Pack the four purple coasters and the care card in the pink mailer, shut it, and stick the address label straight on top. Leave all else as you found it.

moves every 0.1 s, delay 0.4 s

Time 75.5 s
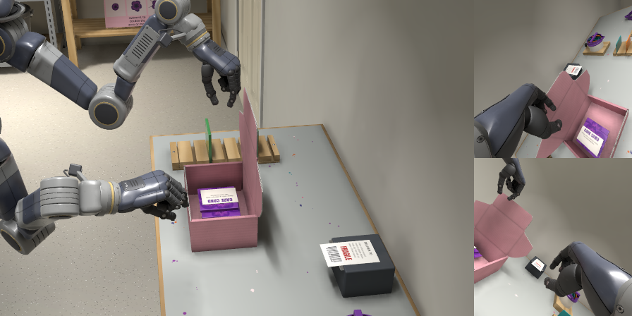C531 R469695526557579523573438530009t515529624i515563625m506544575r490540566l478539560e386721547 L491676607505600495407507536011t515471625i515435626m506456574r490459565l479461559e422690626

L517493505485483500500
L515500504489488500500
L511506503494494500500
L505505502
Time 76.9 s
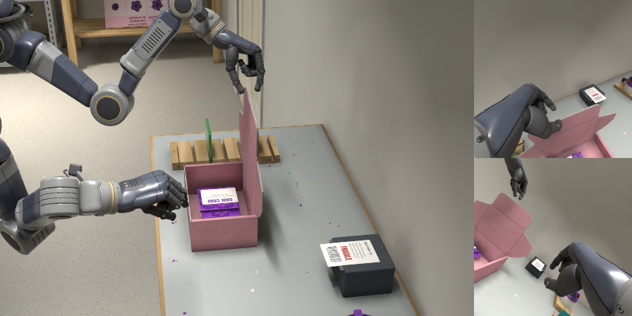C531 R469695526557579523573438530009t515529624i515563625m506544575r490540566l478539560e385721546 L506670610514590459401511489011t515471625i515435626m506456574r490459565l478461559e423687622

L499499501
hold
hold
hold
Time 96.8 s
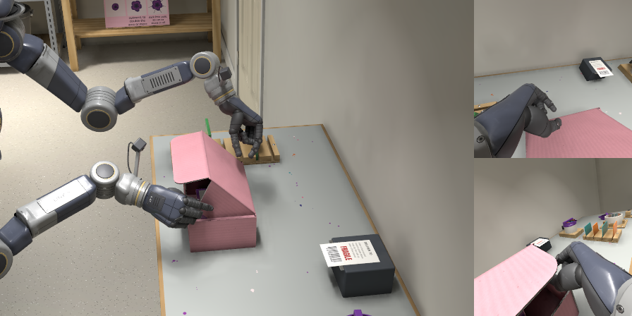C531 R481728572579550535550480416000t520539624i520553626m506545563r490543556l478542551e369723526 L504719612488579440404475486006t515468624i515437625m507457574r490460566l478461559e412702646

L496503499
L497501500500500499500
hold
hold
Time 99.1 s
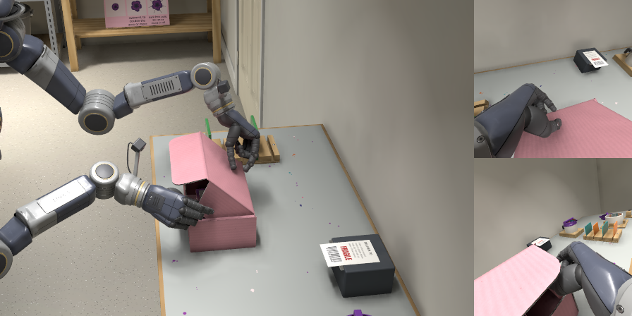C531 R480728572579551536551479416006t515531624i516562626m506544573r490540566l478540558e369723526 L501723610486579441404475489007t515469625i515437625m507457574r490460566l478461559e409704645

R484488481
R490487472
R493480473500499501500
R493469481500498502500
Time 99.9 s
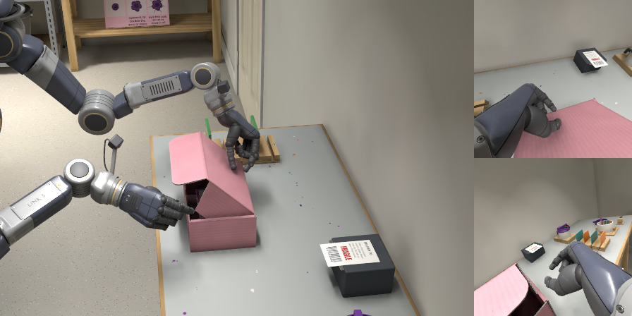C531 R469715559577552537553480417006t515531624i516562626m506543574r490540566l479539560e362720511 L501723610486579441404475489007t514469624i515437625m507457574r490460566l478461559e409704645

R488487556498487513500
R489493552498488512500e518496555
R492502539498491509500 Le500499504
R496511523499495505500
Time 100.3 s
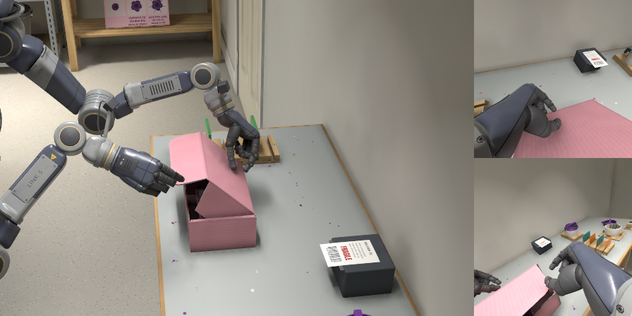C531 R463702576559566547569491428006t515531624i516562626m506543574r490540566l479539560e371724530 L501723610486579441404475489006t514468624i515437625m507457574r490460566l478461559e409704645

R499511510500498502500
R500506502500499501500
hold
Lt499502501
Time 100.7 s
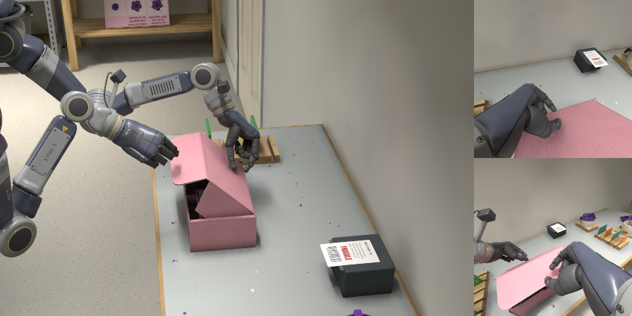C531 R460703594543574552578499438006t515531624i516562626m506543574r490540566l479539560e376722546 L501724610486579441404475489006t515469624i515437625m507457574r490460566l478461559e409704646

hold
R499501499 L498500500
R500505499 L497500499500499500500
R500509499 L497500499
R499512498 L497500499500500499500
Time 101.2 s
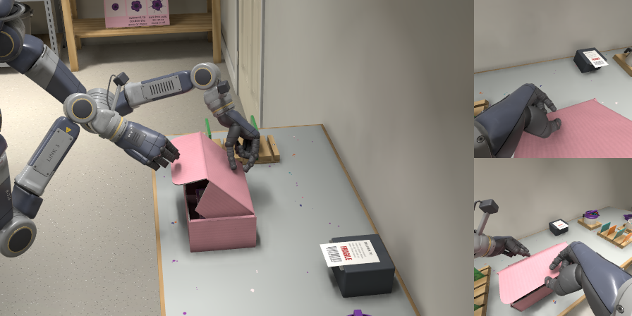C531 R460705595541574552579500439006t515531624i516562626m506543574r490540566l479539560e376722545 L501723610486579441404475489006t515468624i515437625m507457574r490460566l478461559e409704646

R498514499 L497501499500500498500t499504500
R499516500 L496501499501500497500t499505501
R501518500 L496501499501500497500
R504520500 L497501499500500497500t498506501
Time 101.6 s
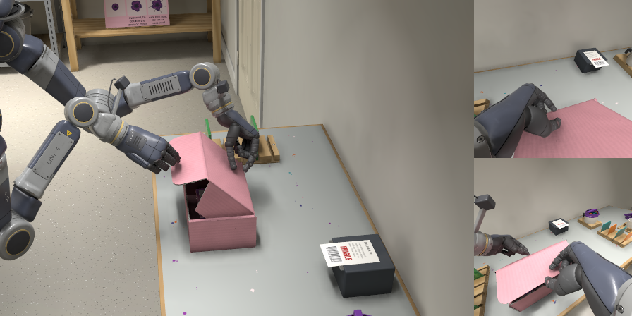C531 R460708594541574552579500439006t515531624i516562626m506543574r490540566l479539560e375723543 L500723610487579440404475488005t515467624i515437625m507457574r490460566l478461559e409705646

R506519500i499501500 L497501499500500497500
R508517501 L496501499501500497500t498506501
R509514501 L496501499501500497500
R509512501 L497501499500500497500t498506501
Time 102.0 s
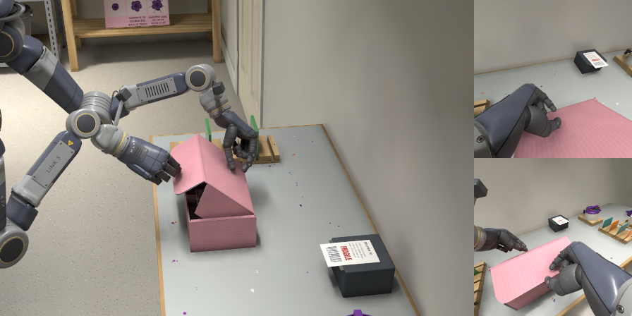C531 R461716594541574552579499439006t515531624i516562625m506543574r490540566l479539560e374724538 L499724610490580441403479488005t515467624i515437625m507457574r490460566l478461559e407706646

R509510501i499503501 L496501499500500497500t498507501
R508508501 L496501499500500497500
R506507501i499504501 L495501498501500496500
R503508500 L492501498501500495500
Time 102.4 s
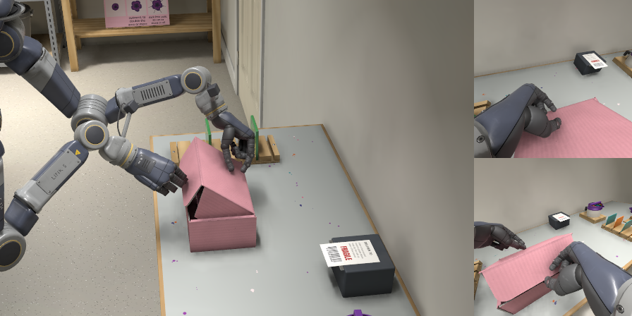C531 R464723595541574552579500439005t515531624i516560625m506543574r490540566l479539560e373724535 L499724610494581441402483488005t515467624i515437625m507457574r490460566l478461559e404708646

R500507500i499504501 L488500498501501494500t499508502
R498508500i499505501 L485500498501501493500
R497507500 L483500497501500494500t498509502
R497506499 L482500497501500494500t497510502
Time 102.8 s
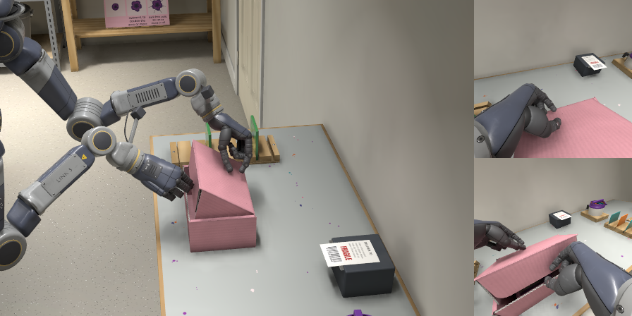C531 R468727595541574553579500439005t515531624i515561625m506543574r490540566l479539560e373724536 L497724610499581442401490487005t515467624i515437625m507457574r490460566l478461559e400711645

R497504499 L486501497t496512502
Ri499505500 L492502498500500499500
Lt496513502
Lt496514502
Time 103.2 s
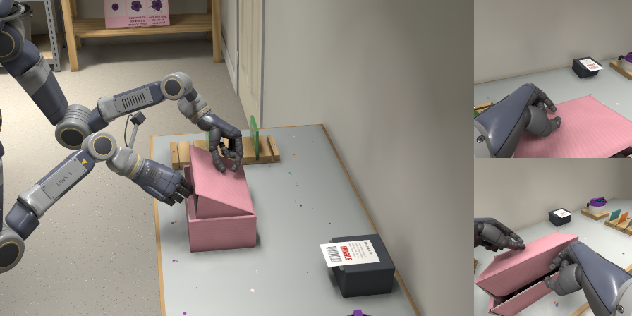C531 R467730595541574552579500439006t515531624i515562625m506543574r490540566l479539560e372724534 L492724609506582443401499487003t517465624i515437625m507457574r490460566l478461559e394715645

Rt500498500i499506501 Lt495515502
R496498499t500496500i498510501 L495503498500501499500
R490497499 L492503498501501498500t495515502
R482497498i499509501 L488503498501500497500t495515502
R475497496 L485504498501500496500
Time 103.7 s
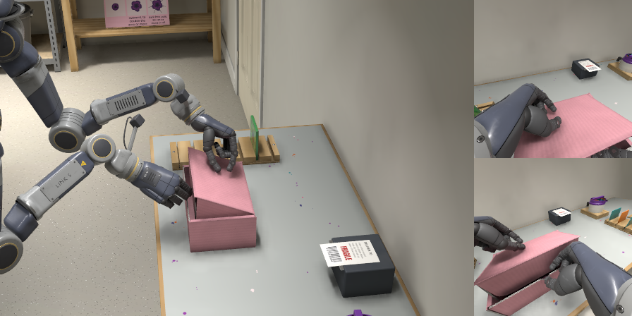C531 R466731595541575552579500439006t515531624i515562625m506544574r490540566l479539560e372724533 L490723609509582443401502487004t516466624i515437625m507457574r490460566l478461559e389717644

R477497496i500501500 L483505497501500494500
R487498499i500495499 L483505497501500493500t497505500
R497494494498498499500 L483507498501500493500t498502500
R502488486494496497500i500496500 L485509499501500493500t499500500
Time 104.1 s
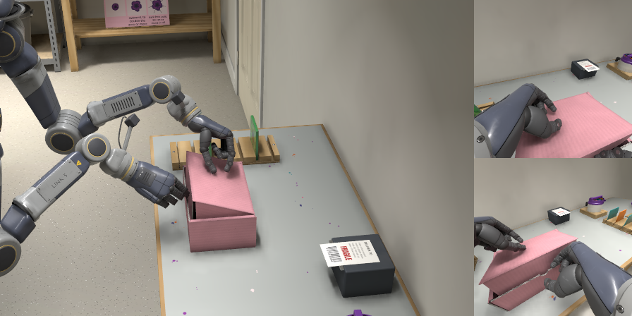C531 R461731594541574552579500438014t515528624i514571626m506544574r490540566l479539560e370724527 L487724609512582444401505488012t514474625i515437625m507457574r490460566l478461559e384719643

R515487477490494496500 L487509498501500493500t500498500
R533489471487492494500 L489509498501500493500t500498500
R545492469485491493500i500499500 L491509498500500494500t500498500
R550494469485491493500 L493508499500500496500t500499500
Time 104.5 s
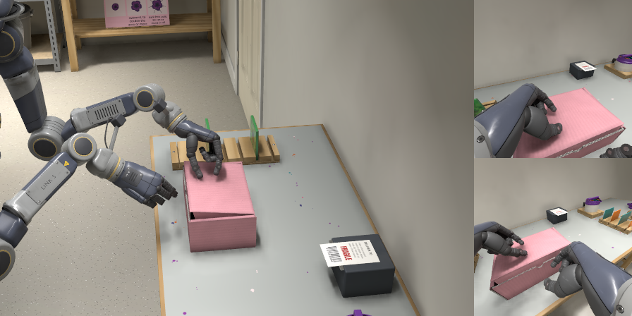C531 R456729593541575552580498439013t515527624i515568625m506543574r490540566l479539560e370723525 L481726608519581445402514488015t513477625i515437625m507457574r490460566l478461559e375722641

R551496470485491493500 L496506500t500499500
R551497470485491492500 L497505500500500499500
R552498469485491492500 L498504500
R552498469485491493500 Lt499501500
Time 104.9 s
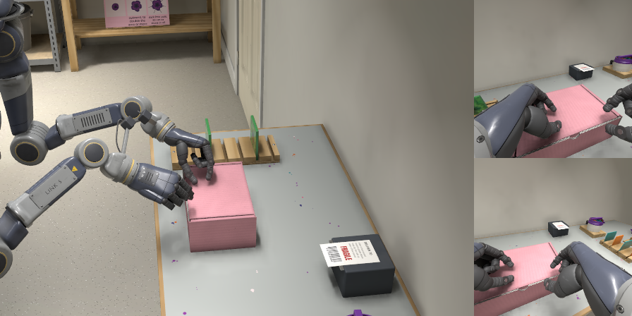C531 R469725581542580542585481451012t515527624i515567626m506543574r490540566l479539560e369724527 L477730607527580446404524488010t514472625i515437625m507457574r490460566l478461559e365724638

R552499470486491493500e535492526 L500498499
R552500471486491492500 L500491499
R552500472486492492500 L505487504500500501500
R551501473486492493500 L512488512500500504500t500499500
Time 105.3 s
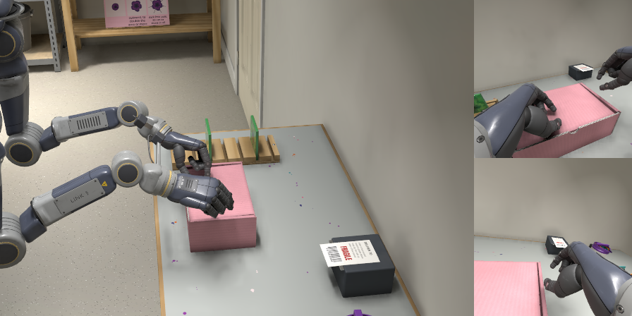C531 R495724565546584528588461473012t515527624i515567626m506543574r490540566l479539560e380723543 L475732607528579445404526488006t516468624i515437625m507457574r490460566l478461559e362724638

R549504476487492493500 L521490522499500507500
R546507479489493494500 L529488529499500509500t501499500
R536511484492495496500 L532488530499500509500
R524512492495498497500 L529488529499500509500
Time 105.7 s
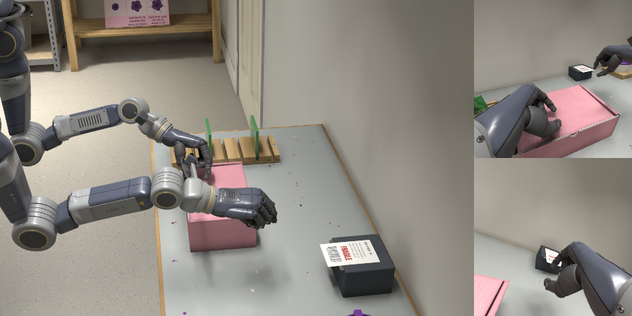C531 R516724553551584517586450492012t515527624i515567626m506543574r490540566l479539560e394719548 L476729608527579446404525488007t514470625i515437625m507457574r490460566l478461559e364724638

R512509498498499498500 L521490522499500507500
L513492515499500504500
R498500501500500500500 L506496509500500502500
L502498503
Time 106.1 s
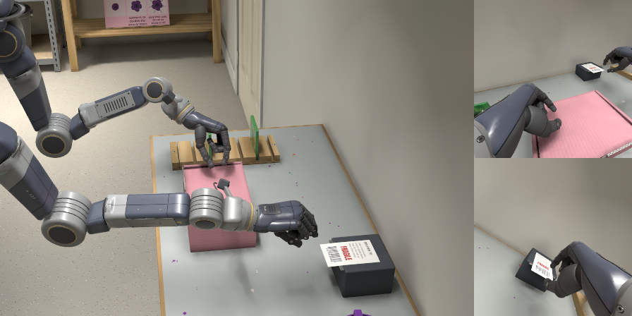C531 R536727543556582509582443509012t515527624i515567626m506543574r490540566l479539560e410713543 L488725619517581444402512488006t515469625i515437625m507457574r490460566l478461559e383720644

hold
hold
R500501500
R504509501
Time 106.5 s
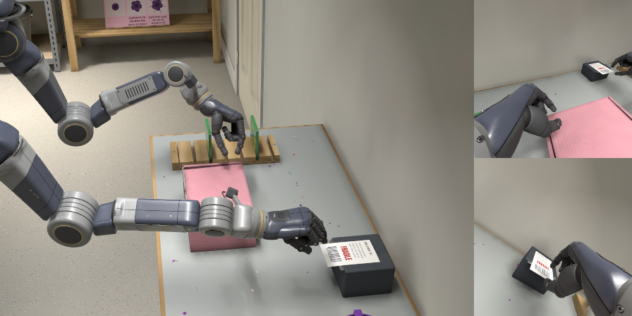C531 R540730543557582508581442511012t515527624i515567626m506543574r490540566l479539560e413712541 L495722627510582443401504488007t515469625i515437625m507457574r490460566l478461559e393714649

R508516502
R510516501
R511511501
R510505501
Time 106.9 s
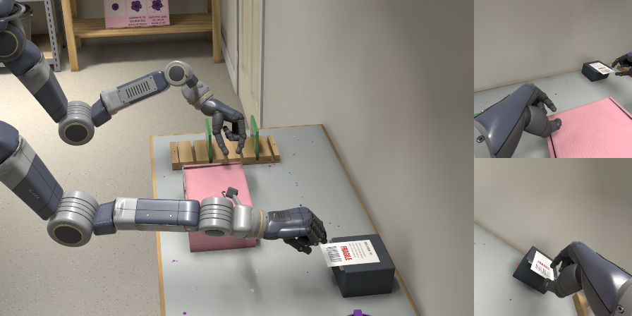C531 R540730543557582508581443511012t515527624i515567626m506543574r490540566l479539560e413712541 L496722626510582444401504488007t515469625i515437625m507457574r490460566l478461559e393714649

R508501501
R506498501
R504496501
hold
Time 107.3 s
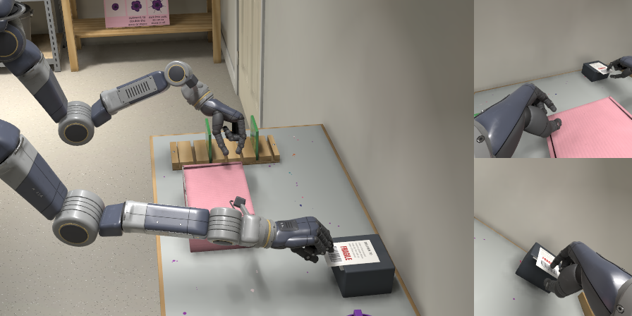C531 R545737544557582508581443511012t515527624i515567626m506543574r490540566l479539560e418709538 L496722626510582444401504488007t515469625i515437625m507457574r490460566l478461559e393715649

hold
hold
hold
hold
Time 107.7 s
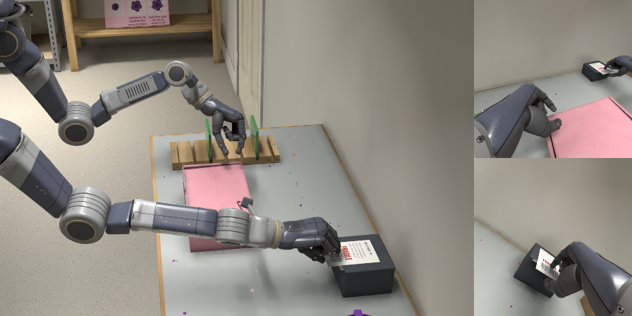C531 R548737544557582508581443511012t515527624i515567626m506543574r490540566l479539560e421707538 L495722626510582444401504488007t515469625i515437625m507457574r490460566l478461559e393715649

hold
R498499501
hold
hold
hold
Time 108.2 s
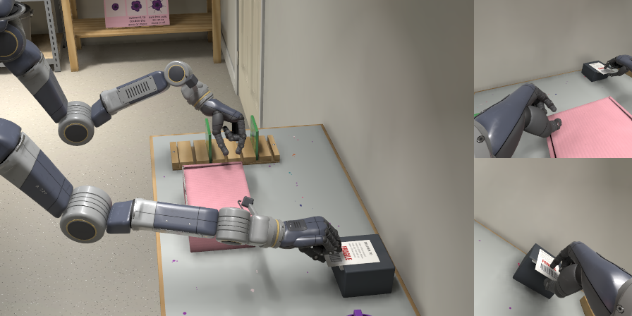C531 R548737544557582508581442511012t515527624i515567626m506543574r490540566l479539560e421707538 L495722626510582444401504488007t515469625i515437625m507457574r490460566l478461559e393715649

Rt500505500i501493500
hold
Rt500505500i501493500
Rt500505500i501493500
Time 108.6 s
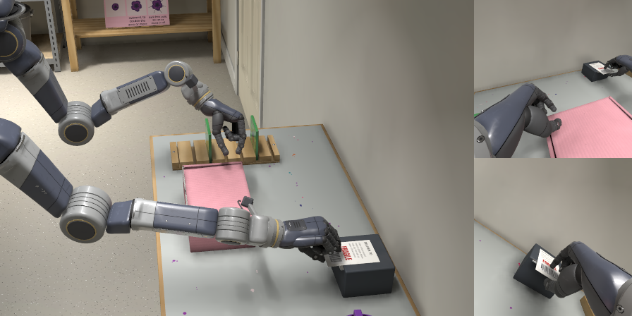C531 R548737544557582508581442511012t515527624i515567626m506543574r490540566l479539560e420707538 L495722626510582444401504488007t515469625i515437625m507457574r490460566l478461559e393715649

Rt500505500i501494500
Rt500505500i500498499
Rt500503499i500494498
Rt501507498i501490497m500500499r500500498l500500499
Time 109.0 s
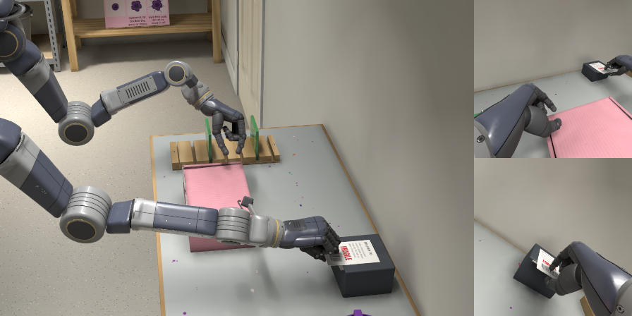C531 R548737544557582508581442511004t515532624i516560626m506543574r490540566l479539560e420707538 L495722626510582444401504488007t515469625i515437625m507457574r490460566l478461559e393715649

R501495501t501508497i502489497m500500497r500500497l500500497
R503486501i502491497r500500497
R505474501t500508498m500500497r500500497l501500497
R505463501t501506498i501494498m500500497r500500497
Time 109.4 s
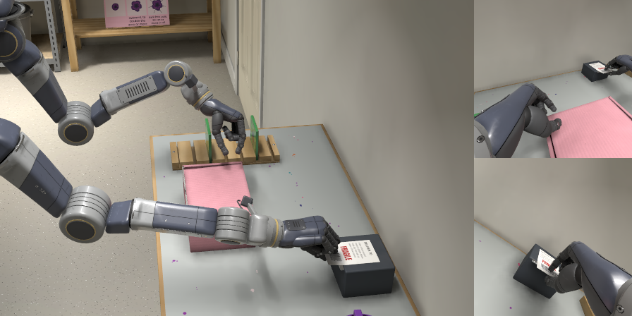C531 R548737544557582508581442511001t515534625i516557626m506543574r490540566l479539560e420707538 L495722626510582444401504488007t515469625i515437625m507457574r490460566l478461559e393715649

R503454501t501506498i501494498m500500497r500500497l501501498
R501449502t501506498i501493498m500500497r500500497l500501498
R490453509500500499500t501507498i501493497m500500497r500500497l500500498e501495516
R473463522500500497500m500500497l500500498
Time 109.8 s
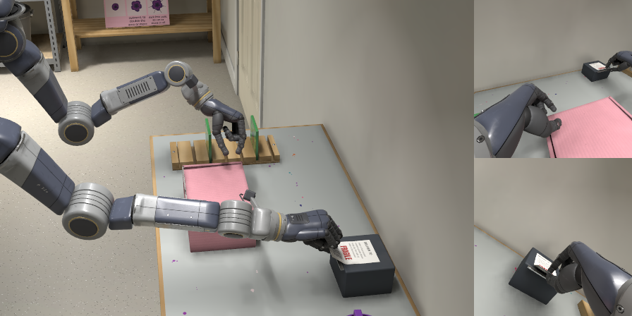C531 R550729544557582508581442511000t515539623i517551624m506543571r490540562l479539556e423704541 L496722626510582444401504488007t515469625i515437625m507457574r490460566l478461559e393715649

R459477533500500496500t502508497i501492497m500500497r500501498l500501498
R452486539501500496500
R450493541501500496500m500501498r499501498l500501499
R449498540501500495500
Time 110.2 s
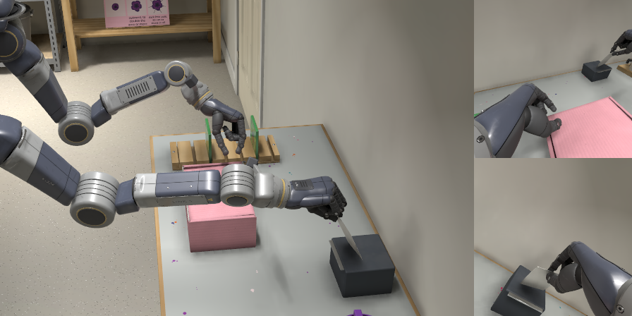C531 R548709547558581508580441511000t515539623i517550624m506544567r490540559l479540553e421704548 L495722626510582444401504488007t515469625i515437625m507457574r490460566l478461559e393715649

R449500541501500495500
R450501541500500496500i501493497m500501499r500502499l500501499
R450502541500500496500
R449502541501500495500
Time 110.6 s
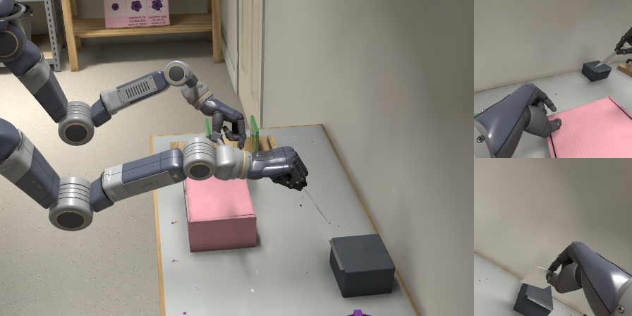C531 R530703562563578508577437510000t515539623i517550625m506544564r490541557l479541552e407712553 L495722627510582443401504488007t515469625i515437625m507457574r490460566l478461559e393715649

R449503541501499495500
R450504541500499496500
R458506535500500497500
R469508526501500497500
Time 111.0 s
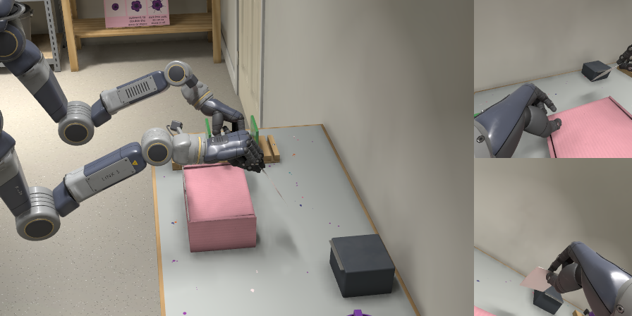C531 R508703580568573508572432509000t515539623i517550625m506545563r490543556l478542551e387719554 L495722627510582443401504488007t515469625i515437625m507457574r490460566l478461559e393714649

R481508516
hold
hold
R499500500
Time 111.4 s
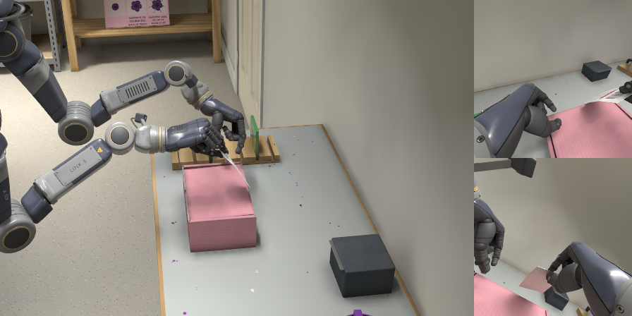C531 R486705598573567509567426508000t515539623i517550625m506545563r490543556l478542551e374722546 L495722627510582443401504488007t515469625i515437625m507457574r490460566l478461559e393714649

hold
R500502501501501500500
R503506501505504500500e498499509
R505510502507506501500
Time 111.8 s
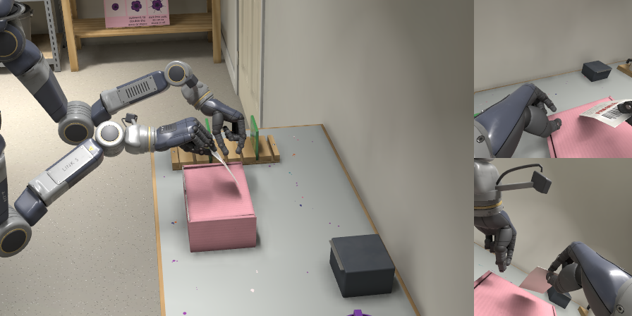C531 R484706601574567510566426508000t515539623i517550625m506545563r490543556l478542551e374722546 L496722627510582443401504488007t515469625i515437625m507457574r490460566l478461559e393714649

R504513503507505501500t503508497
R501514501504503500500
R495516498500500498500
R490517497497497497500
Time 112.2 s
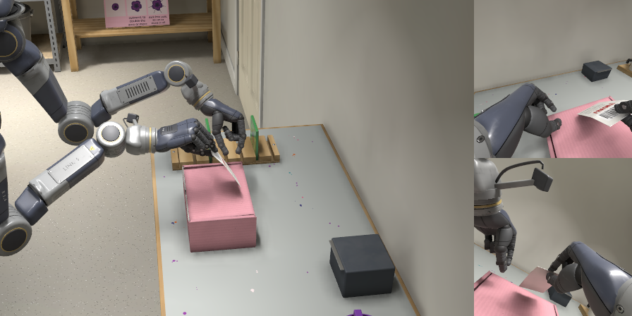C531 R484707601574567510567426504000t515539623i517550625m506545563r490543556l478542551e373722547 L495722627510582444401504488007t515469625i515437625m507457574r490460566l478461559e393715649

R486518497495496497500
R486518497495496497500 L498501493
R487519498496496497500 L498505482
R489518498497497497500 L499509470
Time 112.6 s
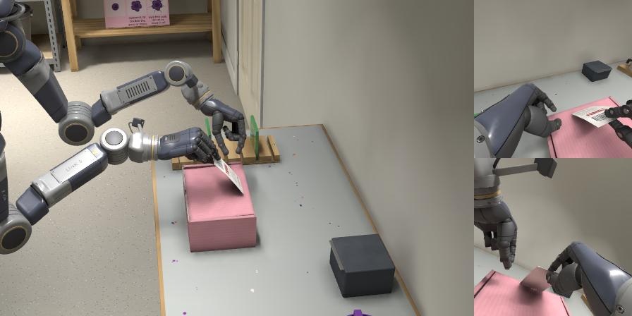C531 R485714602575566510566425497000t516539623i517550624m506545563r490543556l478542551e373722546 L496722627510582443401504488007t515469625i515437625m507457574r490460566l478461559e393715649

R490516498498498498500 L499511461500499500500
R493512498 L498513460
R497505498500500499500 L498515465
L499514476
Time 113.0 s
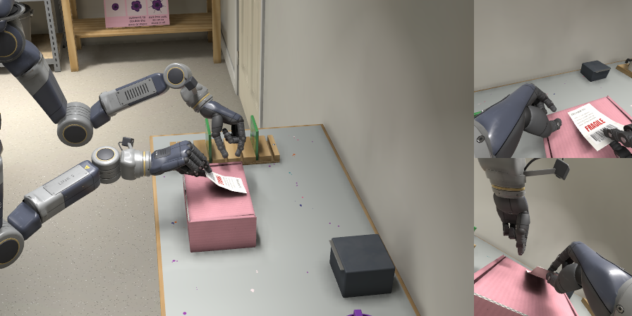C531 R479722601577563510563422506000t516539623i517550624m506545563r490543556l478542551e371724536 L495723623510582443401504488007t515469625i515437625m507457574r490460566l478461559e393715648

R499500500 L499512488
L499508496
L499504498
Lt498501500
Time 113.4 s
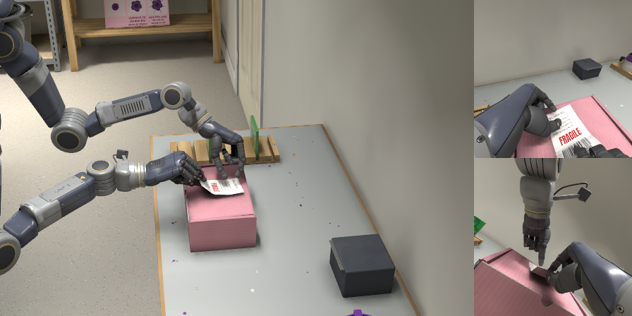C531 R477728601578561511561421508000t516539623i517550624m506545563r490543556l478542551e371724532 L495730605511582443401504487007t515469625i515437625m507457574r490460566l478461559e391717642

L499503499t498502500
hold
Lt497502500
hold
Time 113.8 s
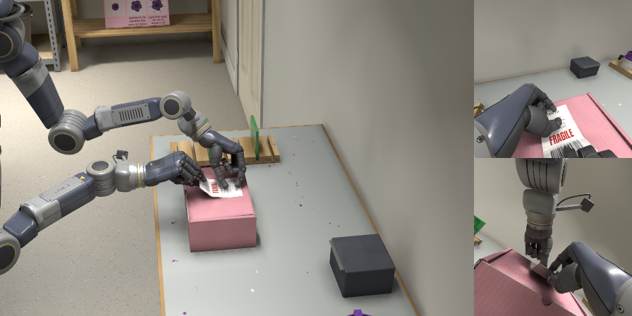C531 R477728601578561510561421508000t516539623i517550625m506545563r490543556l478542551e371724532 L495732604511582443401505487005t517467624i515438625m507457574r490460566l478461559e390717642

R500500499
hold
Lt499496499i501504499m500500499r500500499
Lt499492498i501508498m500500497r500500497l501500497
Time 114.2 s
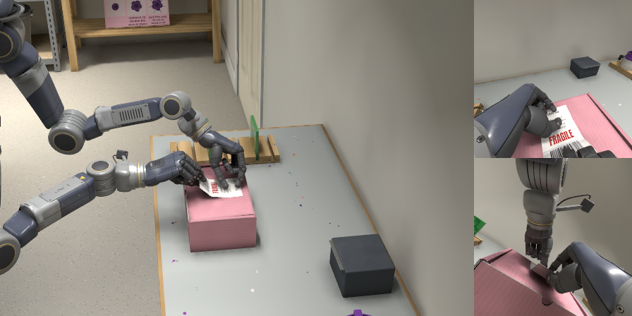C531 R477728601578561510561421508000t516539623i517550625m506545563r490543556l478542551e371724532 L495732604511582443401505487005t516468624i515438625m507457574r490460566l478461559e390717642

Lt499491497i501509497
Rt502506498i500495498 Lt498502501i499496501m500500502r500500501l500500501
Rt501502499i500498499 Lt498504501m500500502l500500502
Rt500499500i500501500 Lt497505501m500500502
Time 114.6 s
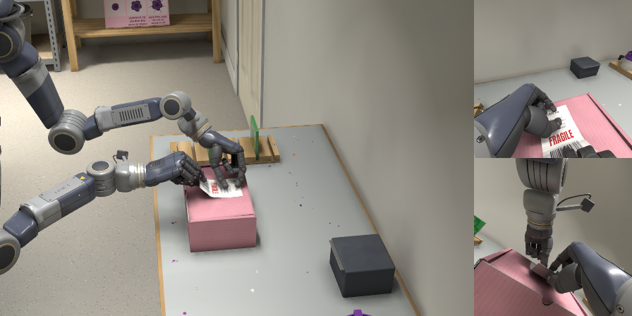C531 R477728601578561510561421508000t516539623i517550625m506545563r490543556l478542551e371724532 L495732604511582443401505487005t516468624i516438625m507457574r490460566l478461559e390717642

Rt500498500i500502500 Lt497504501l500500501
Rt500497500i500503500 Lt497504501i500497501
Rt500495500i500505500 Li499496501
Rt499490501i499510501m500498504r500498504l500498504 Lt496504501
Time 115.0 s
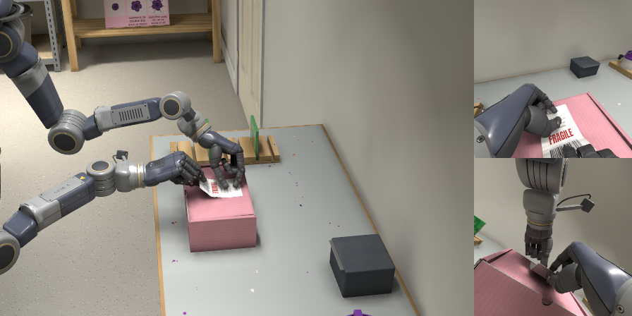C531 R477728601578561510561421508000t516539623i517550625m506545563r490543556l478542551e371724532 L495732603511582443401504487003t517466624i516441624m507457574r490460565l479461559e390717642

Rt498489501i498510501m500499504r500499504l500499503 Lt496505501
Rt498490501m500500506r500498507l501498506 Li499497501
Rt498493501m500500503l500500503
Rm500498505r500500503l500500503 Lt496505501
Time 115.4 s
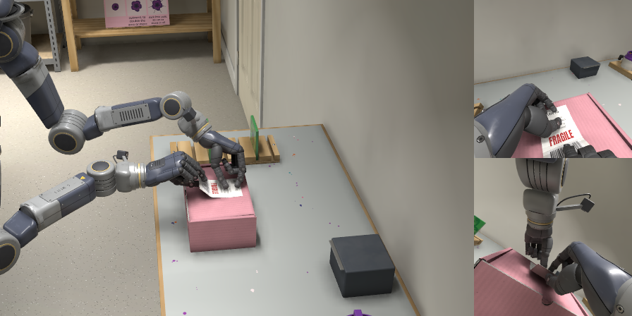C531 R477728601578561510561421508000t517535623i517555624m506545563r490543556l478542551e371724532 L495732603511582443401505487005t516467624i516439625m507457574r490460566l478461560e390717642

Ri500501500m500499504r500500502l500500502
Rt498500500m500500505r500500502 Li499497500
Rt498502500m500500502 Lt495506501
Rm500501502r500500501l501500501
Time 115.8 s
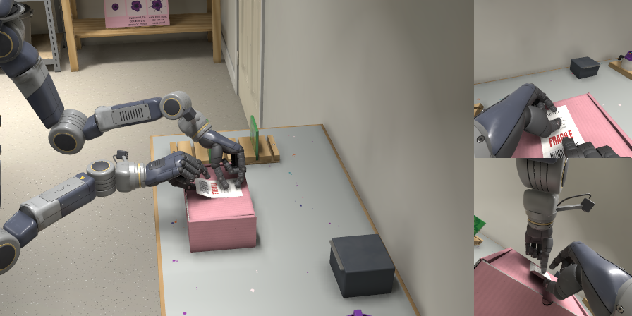C531 R477728601578561510561421508015t516523624i515564625m507544569r490540563l478540556e371724532 L495732603511582443401505487005t516468624i515438625m507457574r490460566l478461560e390717642

Rt499503500r500500501 Li500498501
Rt498503500l500499501
R497500499l500499501
R494500498 Lt495506501i500499500
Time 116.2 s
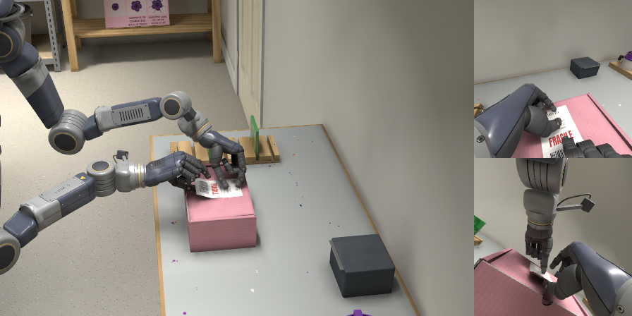C531 R477728601578561510561421508015t515523625i515565625m507543574r490540565l478540558e371724532 L495732603511581443401505487006t516468624i515437625m507457574r490460566l478461560e390717642

R489500498t498502499
R485499498 Li499500500
R480499493t500501499 Lt494502500i500502500
R478501485t501502500 Lt494502500
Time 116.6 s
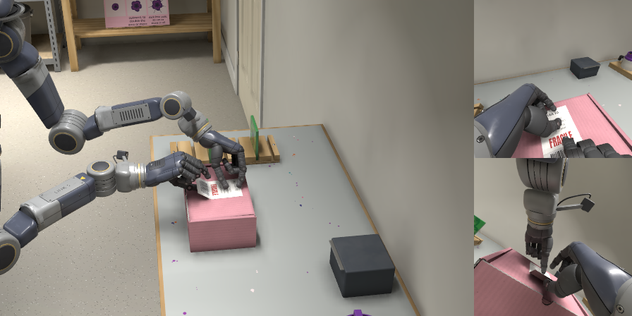C531 R477728601578561510561421508013t515526625i515565625m507544574r490540566l478539559e371724532 L495732603511581443401505487007t516468624i515436626m507457574r490460566l478461560e390717642

R484507482
R494514483 Lt494501499i500501499
R501515488 L493504500
R504514494t498493502 L485504500t494500500
